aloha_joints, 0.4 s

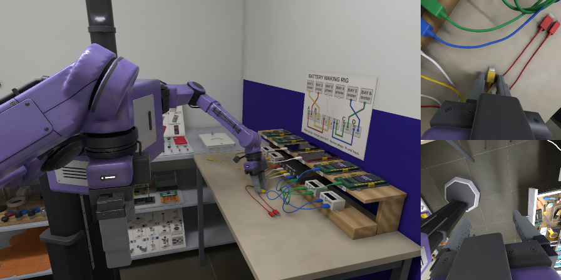R joints 135 106 75 142 -4 -159 86, 279 -360 315, 0 0 -100, 42 -91 0, 94. L joints 86 84 63 107 -84 -49 3, 449 396 19, 26 -17 -95, -56 -83 0, 29. Torso joints 772. Base. Camera 479 -656 556, -22 93 -30, 97 22 -1
[1.494, 1.465, 1.092, 1.868, -1.474, -0.858, 0.045, 0.31, 2.360, 1.852, 1.312, 2.472, -0.068, -2.775, 1.498, 1.00, 0.772, 0.000, 0.000, 0.000]

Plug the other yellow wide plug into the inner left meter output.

[1.494, 1.465, 1.091, 1.869, -1.475, -0.857, 0.046, 0.00, 2.360, 1.852, 1.312, 2.472, -0.067, -2.775, 1.499, 1.00, 0.772, 0.000, 0.000, 0.000]
